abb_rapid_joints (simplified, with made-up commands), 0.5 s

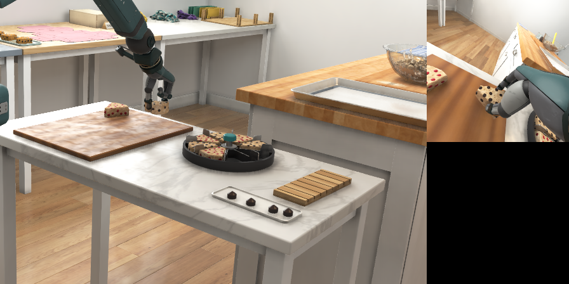R joints 13 59 74 9 17, 766 -142 81, 8 16 -98, 89 -45 0, 19, tips 15 21 124, 15 68 125, 7 43 69. Torso joints 670. Base. Camera -882 -834 534, 91 28 -30, 32 -94 8
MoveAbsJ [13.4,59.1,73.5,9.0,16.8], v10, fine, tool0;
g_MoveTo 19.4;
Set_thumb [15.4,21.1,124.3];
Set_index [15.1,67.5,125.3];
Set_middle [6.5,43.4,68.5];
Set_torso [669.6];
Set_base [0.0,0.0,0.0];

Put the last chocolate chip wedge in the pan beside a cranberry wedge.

MoveAbsJ [23.6,52.6,83.3,5.9,17.5], v300, fine, tool0;
g_MoveTo 4.8;
Set_thumb [15.4,24.8,123.6];
Set_index [15.5,63.1,124.4];
Set_middle [6.4,43.5,68.5];
